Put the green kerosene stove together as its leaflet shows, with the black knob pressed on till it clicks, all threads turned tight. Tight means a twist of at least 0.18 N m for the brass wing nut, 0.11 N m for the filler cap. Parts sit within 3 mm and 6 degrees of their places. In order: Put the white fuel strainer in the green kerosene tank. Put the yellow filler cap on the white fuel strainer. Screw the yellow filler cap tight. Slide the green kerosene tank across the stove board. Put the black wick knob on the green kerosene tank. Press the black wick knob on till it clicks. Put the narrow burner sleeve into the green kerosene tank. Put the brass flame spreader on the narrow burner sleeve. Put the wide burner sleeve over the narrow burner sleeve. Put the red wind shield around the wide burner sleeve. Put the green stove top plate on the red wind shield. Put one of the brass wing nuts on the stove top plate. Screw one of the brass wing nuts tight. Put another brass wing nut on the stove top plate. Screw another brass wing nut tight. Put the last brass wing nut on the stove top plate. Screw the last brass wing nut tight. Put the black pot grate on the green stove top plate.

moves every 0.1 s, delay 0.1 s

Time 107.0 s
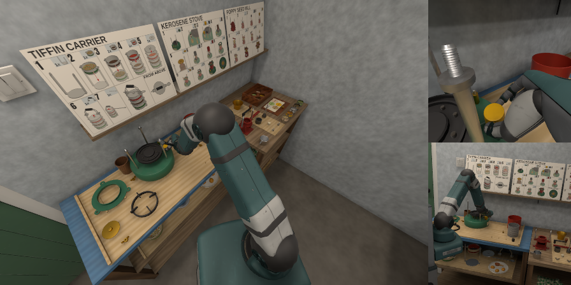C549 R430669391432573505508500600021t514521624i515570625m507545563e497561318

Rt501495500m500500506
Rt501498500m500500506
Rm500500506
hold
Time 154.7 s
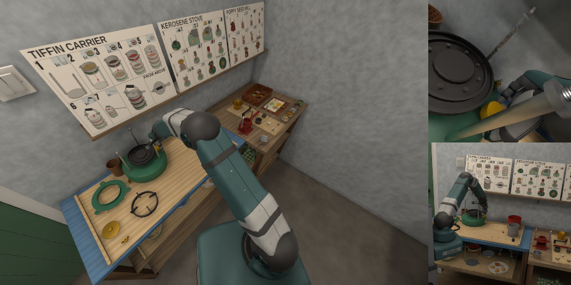C549 R418669391502600502430500571029t515516624i515577625m506543574e490568318

Rt500505500i500496500
Rt500504500i500496500
Rt500503500i500496500
Rt500503500i500496500
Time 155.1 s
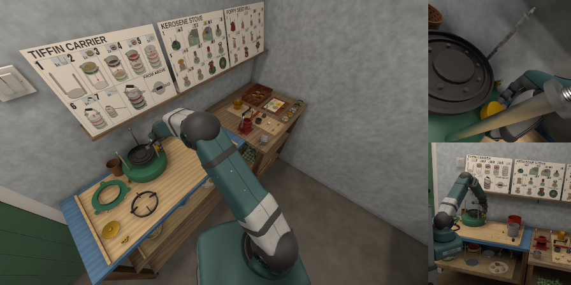C549 R418669391502600502430500571021t515521624i515572625m506543574e490568318

Rt500498500i500496500
Rt500498500i500496500
Ri500496500
Rt500505499i500497499
Rt501511498i501492498m500500497
Rt501515497i501488496
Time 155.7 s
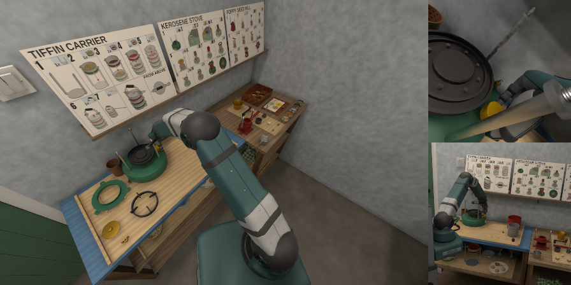C549 R418669391502600502430500571019t515522624i516568625m506543574e490568318

Rt501510499i501490498m500500497
Rt501510498m500500497
Rt501511498i502490498m500500497
Rm500500497
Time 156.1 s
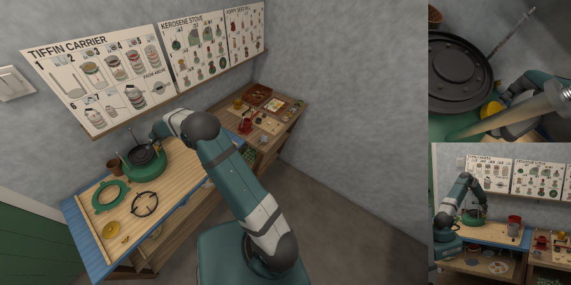C549 R418669391502600502430500571017t515523624i515567625m506544570e490568318

Rt501513498i502488497m500500497
R500500500499502501500i501487496m500500497
R500500500496510506500t501513497m500500497
R500500501492518511500t501514497m500500497
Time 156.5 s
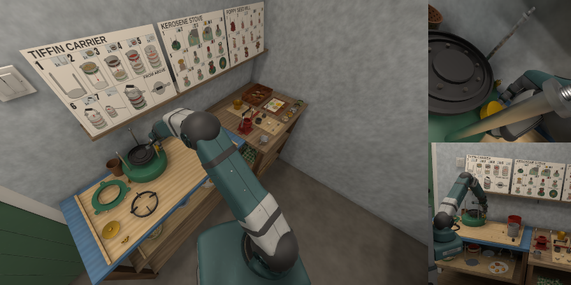C549 R418669391498600499434499575017t514523624i515567625m506544566e490568318

R501500501490523515500t503515496i502486496
R502500501490525517500t506517496i502485496m500501498
R503500501492525519500t509518496i502484496
R504501500493524520500t512517496
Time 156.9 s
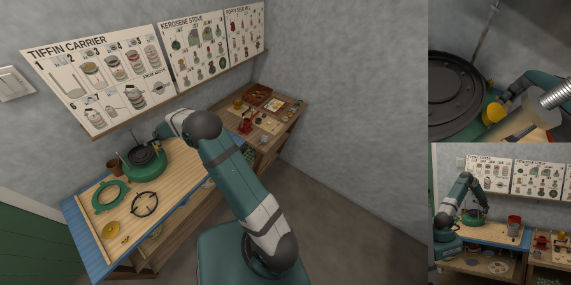C549 R417669391477597491459499591016t508524623i516566625m506544564e491566318

R505502500494522520500m500501499
R504501500496518518500
R502500501498510511500t506516496i502486495
Rt501509498i501491497
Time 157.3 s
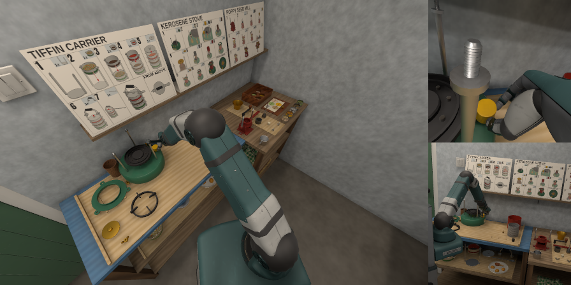C549 R418670391451587494487500599000t518536621i517555623m506545562e493565318

Rt498505500
Rt498499501i500502501m500500501
Rt498497501i499504501m500500502
Rt499492502i499508503
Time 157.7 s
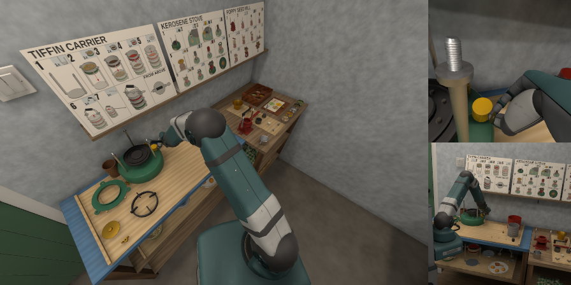C549 R418669391449586494488500599000t517539621i517553622m506545563e493565318

Rt499484502i498516503m500498505
Rt499480502i499521502m500499506
Ri499517501
Rm500500502
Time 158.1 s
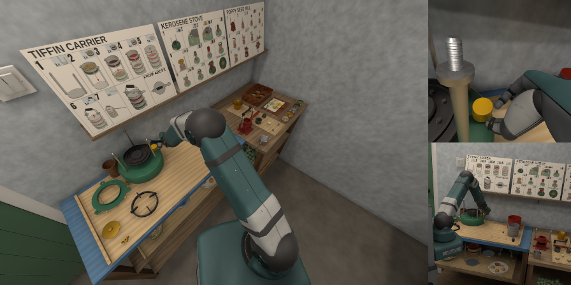C549 R418669391450586494488500599021t515522624i515572625m506544568e493565318

Rm500500505
hold
hold
hold
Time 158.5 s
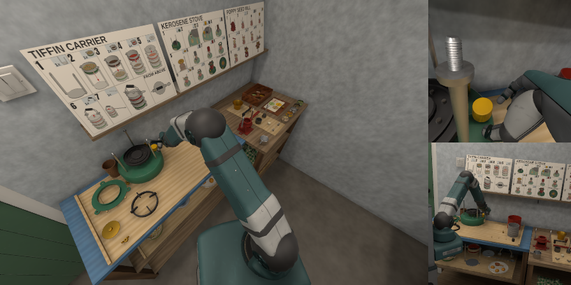C549 R418670391450586494488500599029t515517624i515577625m506544573e493565318

R494500500502492493500
R487499500504484485500
R483499500506478480500
R484499500508474479500
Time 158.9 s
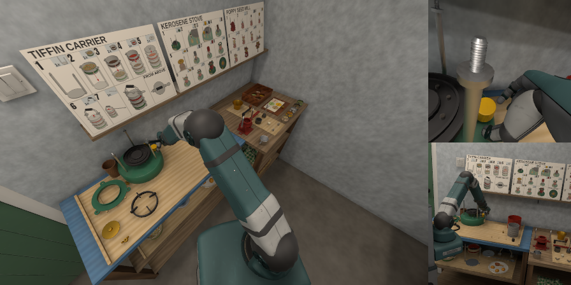C549 R415670391463593491473498596029t515516624i515577625m506544574e490567318

R488498499510472480500
R491498498510473482500
R495499498509477485500
R497500499508481489500
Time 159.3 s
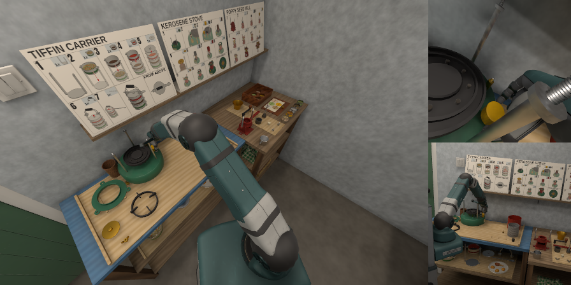C549 R411669391494600496438499578029t515516624i515577625m506544574e487570319

R499500499505489494500
hold
hold
hold
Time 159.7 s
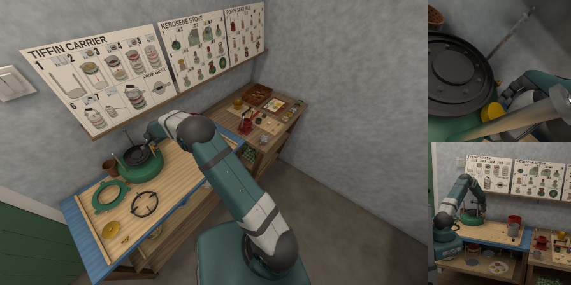C549 R411669391501600502428500569029t515516624i515577625m506544574e487571318

Rt500506500i500495500
R500500500
Ri500495500
Rt500504500i500495500
Rt500499500i500495500
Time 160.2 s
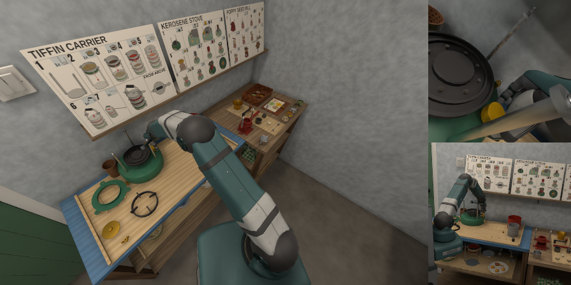C549 R411670391501600502428500569022t515521624i515572625m506544574e487571318

Rt500498500i500495500
Ri500495500
Ri500495500
Rt501504500i501497499
Rt501510499i501492498m500500497
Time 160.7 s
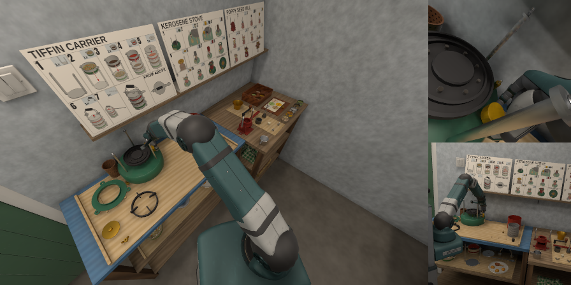C549 R411669391501600502428499569020t515520624i515567625m506544574e487571318

Rt501508499i501493498
Rt501508499i501492498m500500497
Rm500500497
Ri501491498m500500497
Rt501508499m500500497
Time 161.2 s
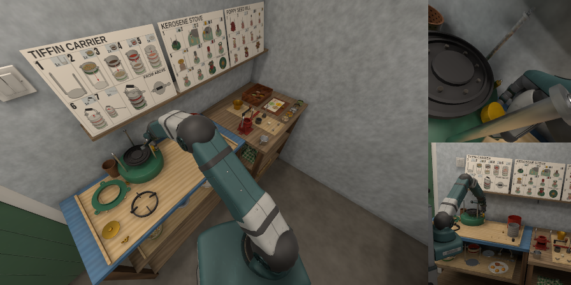C549 R411670391501600502428500569019t515522624i515567625m507544569e487571318

Rm500500497
Rt500509499i501490498m500500497
R501500500497505503500m500500497
R501500500493514508500t501510498m500500497
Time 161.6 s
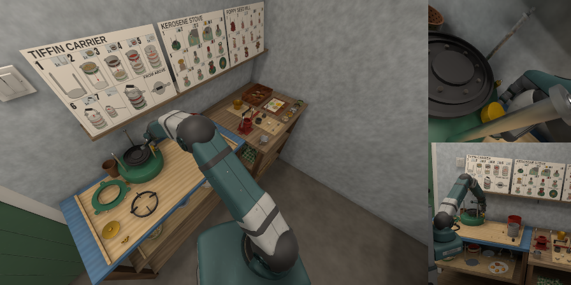C549 R411669391500600501430500571018t514522625i515567625m507544566e487571318

R503500501490522513500i502489497
R504500501490525515500t504511498i502488497m500501498
R504501501490525517500t506513497i502486496
R505501501492525519500t506514497i502485495
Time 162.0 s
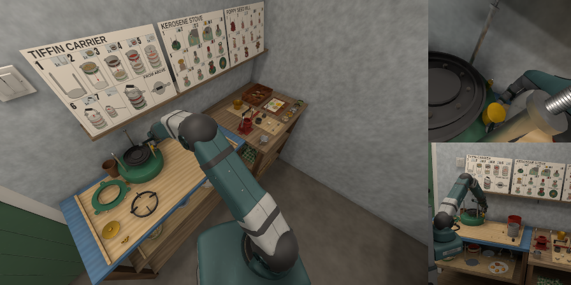C549 R411670390477597490457500590018t512523624i516566626m507545563e489569318

R505501500493522520500t506516497i502483495
R505501500495519519500t508516497
R504501501496514514500i501484495
Rt511516497
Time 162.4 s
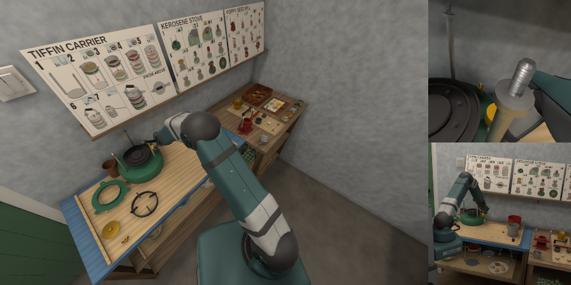C549 R411670390451587492484500599017t512523624i516566625m507545563e490567318

R503500502
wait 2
Rt503508499i500492498
Rt499500500i500500501
Rt500498500i500502500
Rt500496500i500504500
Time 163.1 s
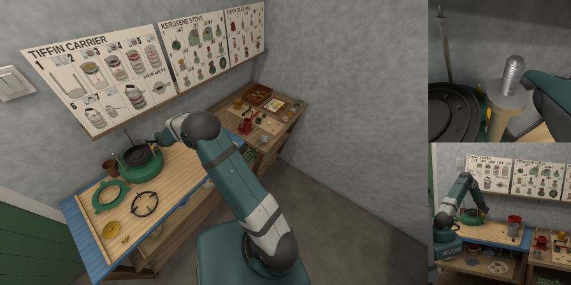C549 R412670390450586492485500599020t513521624i516567626m507545563e490567318

Rt501492500i500510499m500499503
Rt501492500i499511500m500499507
Rt501497500i499507500m500498507
Rt501501500m500499507
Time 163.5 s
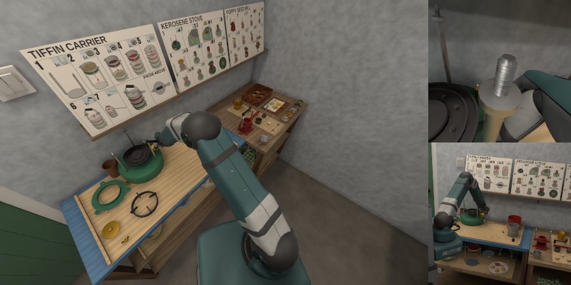C549 R412670391450586492485500599032t514514624i515578626m507544569e490567318

Rm500500505
Rt501502500
hold
hold
R503490500t500505500i500495500
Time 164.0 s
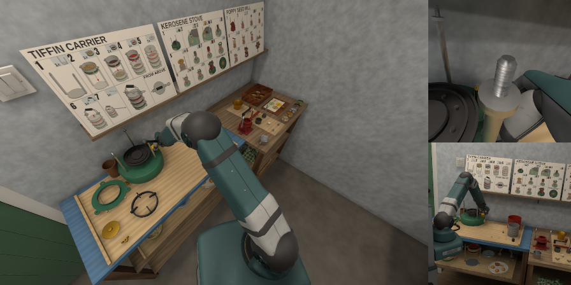C549 R412670391450586492485500599030t515516624i515578626m507544574e490567318

R508481497
R521481487501500500500t500501500i500499500
R531488477502500500500t500505499i500495499
R530493471501503504500t500499500i500499500
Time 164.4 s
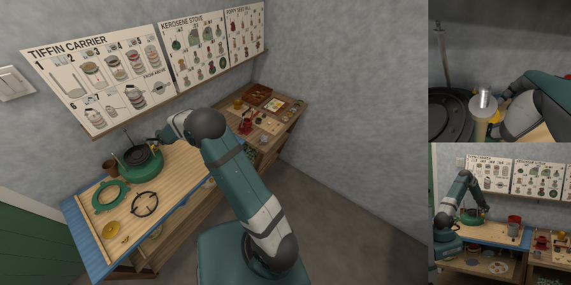C549 R418663387450586494486499599024t515519624i515574626m507544574e496559313

R523495469499506508500t501505499i501493499
R510497475498507510500t501510498i501489498m500500497
R500499484497506510500t500500501i500501500m499500501
R497501492498503506500
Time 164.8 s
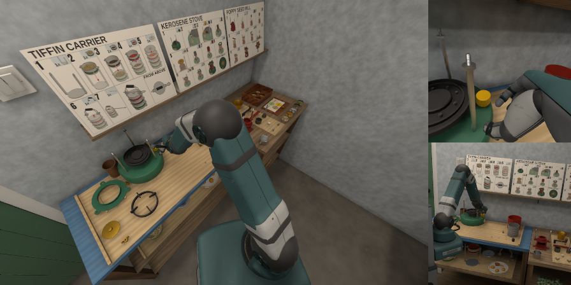C549 R425661377440580497493499600013t516527623i516565624m507544572e499553309

R498501497499501502500t499494501m500500502
Rt500498500
hold
R498500500
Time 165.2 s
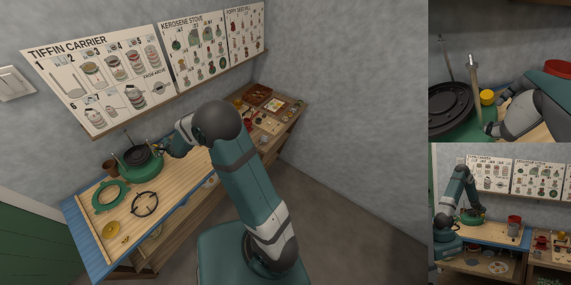C549 R425661375437578497495500600021t515521624i516572625m506544574e499553308

R493502499500499500500
R486504499500498500500
R483505498500498500500
R484504499500498500500
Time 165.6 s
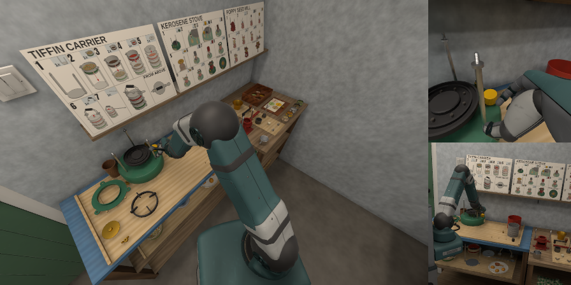C549 R421662375437578496493500600021t515522624i516572625m506544574e496555309

R491502499
hold
hold
hold
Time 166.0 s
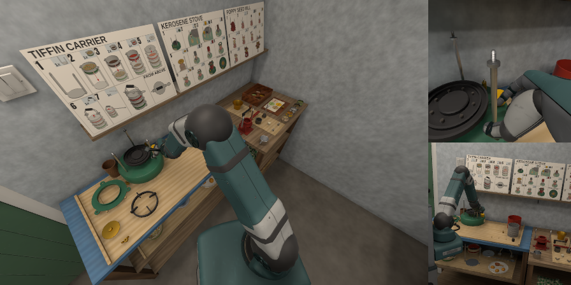C549 R417663375437577495492500600021t515522624i516572625m506544574e495556309

Rt500506500i500496500
hold
Ri500496500
Rt500504500i500496500
Rt500504500i500496500
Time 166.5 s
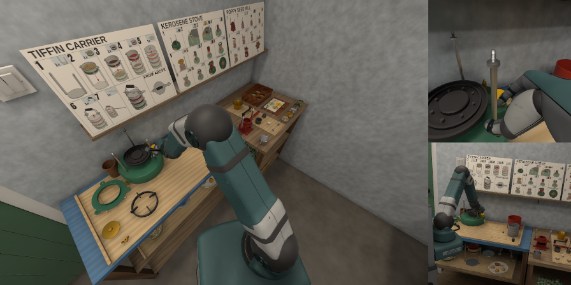C549 R417663375437577495492500600013t515528624i516568625m507544574e495556309

Rt500504500i500496500
Rt500504500i500495500
Rt500504500i500495500
Rt500504500i500495500
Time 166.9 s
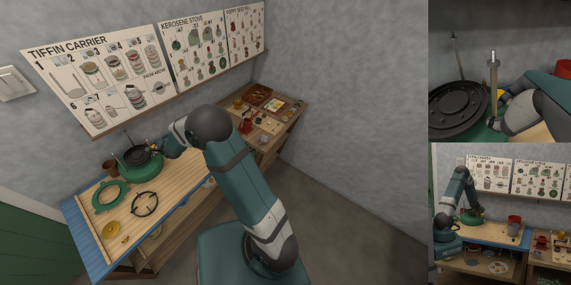C549 R417663374437577495492500600006t515532624i516562625m507544574e495556309

Rt500504500i500495500
Rt500499500i501495500
Ri501495500
Ri501495500
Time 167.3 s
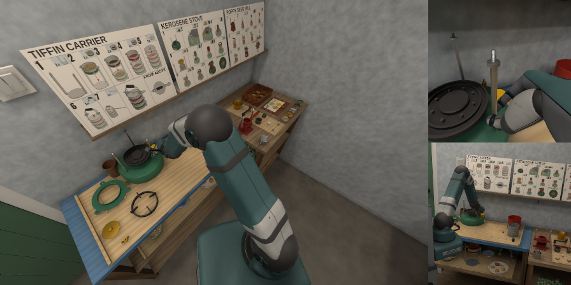C549 R417663374437577495492500600002t515533625i516556626m507544574e495556309

Ri500495500
Rt500505499i500496499
Rt501513496i502489495m500500498
Rt501516495i502487494m500500497
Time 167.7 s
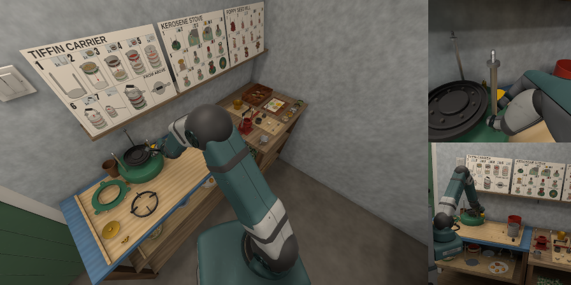C549 R417663375437577495492500600000t515534624i516553626m507544574e495556309

Rm500500497
Ri502487495m500500497
Rt501515495m500500497
Ri503485494m500500497
Rt501516495m500500497
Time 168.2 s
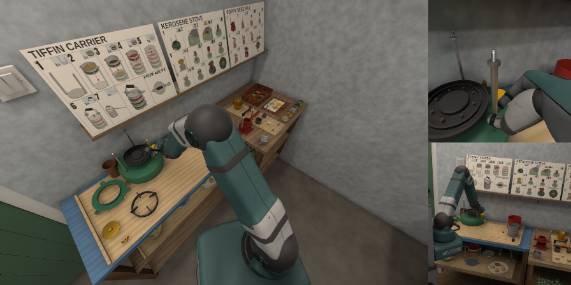C549 R417663375437577495492500600000t515535624i517553625m507544569e495556309

Rt502517495i503484493m500500497
R502500500t502518494i502483492m500500497
R509500498500501500500t502519493i501482491m500500497
R518500496500502500500m500500497
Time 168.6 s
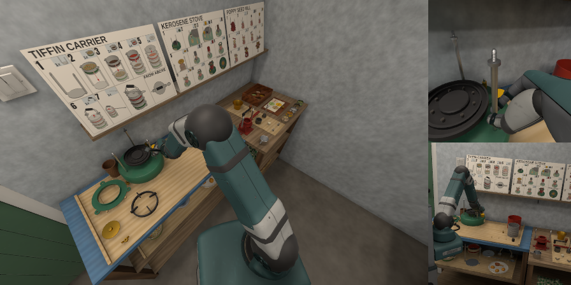C549 R419663374437577495492500600000t515536624i516553625m507544565e496556309

R524500494500502500500i503483492m500501498
R525500494500503500500
R525500494500503500500i502481491m500501499
R525499494500503500500
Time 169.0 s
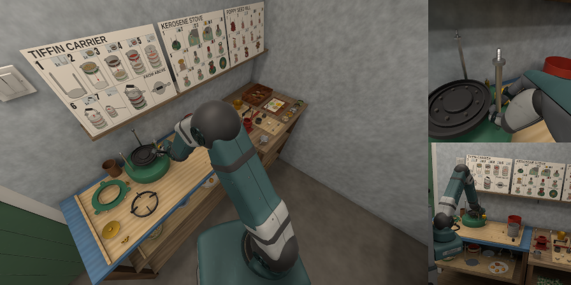C549 R428663372436577497496500600000t515541622i520549624m507545563e500553308

R524499495500503500500t502507498i498492497
R524500495500503500500t503510497i502489496
R524501494500503499500t503508497i502491496
R525500494500503499500t503511496i502489495
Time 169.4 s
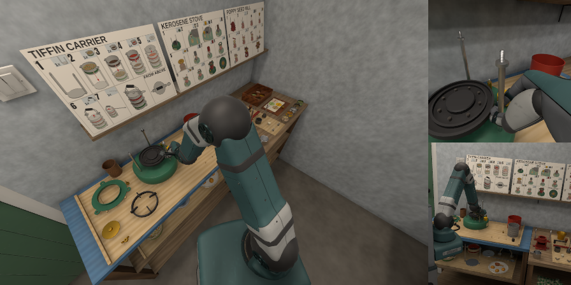C549 R438663370436577500500500600000t514540623i518549624m507545563e504550306

R525500494500503500500t503512495i501487494
R524500494500503500500t503514494i502486493
R524500494500503500500
R525500495500503500500t504515495i503485493
